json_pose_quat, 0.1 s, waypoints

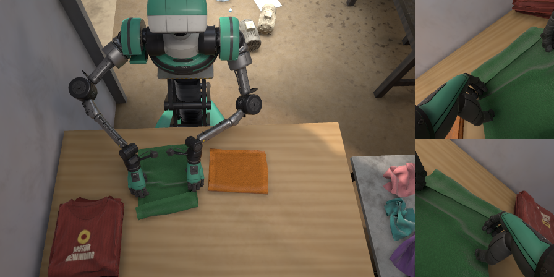R 603 -184 817, 0 8 -100, 99 11 1, 46, tips 15 16 124, 21 77 125, 4 77 125, -13 75 122, -28 77 109. L 580 23 817, 1 -9 -100, -100 -10 0, 46, tips 15 -17 124, 21 -78 125, 4 -78 125, -13 -75 122, -28 -77 109. Base. Camera 956 96 2176, -40 1 -92, 2 100 0
{"right": {"position": [0.603, -0.184, 0.817], "rotation": [0.026, -0.668, -0.743, -0.032], "gripper": 0.046, "thumb": [0.015, 0.016, 0.124], "index": [0.021, 0.077, 0.125], "middle": [0.004, 0.077, 0.125], "ring": [-0.013, 0.075, 0.122], "little": [-0.028, 0.077, 0.109]}, "left": {"position": [0.580, 0.023, 0.817], "rotation": [0.031, 0.740, -0.671, 0.035], "gripper": 0.046, "thumb": [0.015, -0.017, 0.124], "index": [0.021, -0.078, 0.125], "middle": [0.004, -0.078, 0.125], "ring": [-0.013, -0.075, 0.122], "little": [-0.028, -0.077, 0.109]}, "base": [0.000, 0.000, 0.000]}

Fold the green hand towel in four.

{"right": {"position": [0.603, -0.184, 0.811], "rotation": [0.028, -0.664, -0.746, -0.030], "gripper": 0.023, "thumb": [0.016, 0.034, 0.121], "index": [0.021, 0.069, 0.124], "middle": [0.004, 0.073, 0.124], "ring": [-0.013, 0.074, 0.122], "little": [-0.028, 0.076, 0.109]}, "left": {"position": [0.579, 0.024, 0.813], "rotation": [0.030, 0.740, -0.672, 0.031], "gripper": 0.022, "thumb": [0.016, -0.035, 0.121], "index": [0.021, -0.069, 0.124], "middle": [0.004, -0.073, 0.125], "ring": [-0.013, -0.074, 0.122], "little": [-0.028, -0.074, 0.109]}}
